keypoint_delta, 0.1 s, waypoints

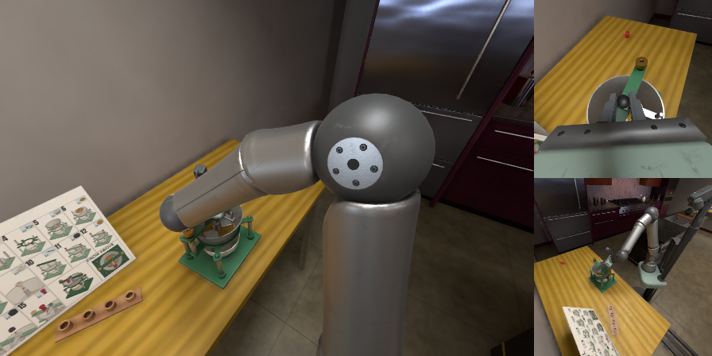R -158 477 476, 4 66 75, 100 0 -5, 21. Base. Camera 702, 0 62 78, 100 0 0

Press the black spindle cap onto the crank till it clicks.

R501500500520502498477502500 B500500500
